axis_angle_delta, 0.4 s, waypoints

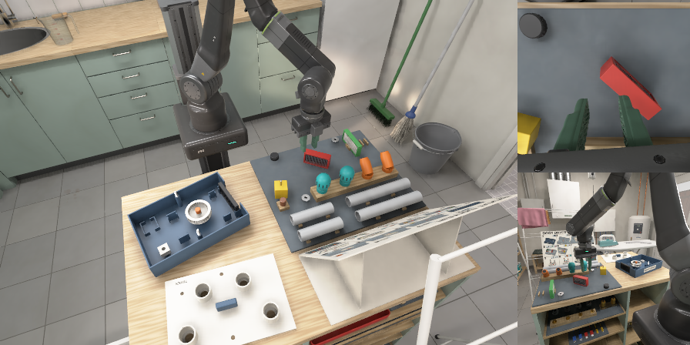R 436 258 103, 0 0 -100, -8 100 0, 30. Base. Camera 1084 -108 800, -64 19 -74, 33 94 -5

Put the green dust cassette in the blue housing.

position: -2.5 16.0 -0.9; rotation: 0.04 -0.02 -1.00 4.3
base: 0.0 0.0 0.0
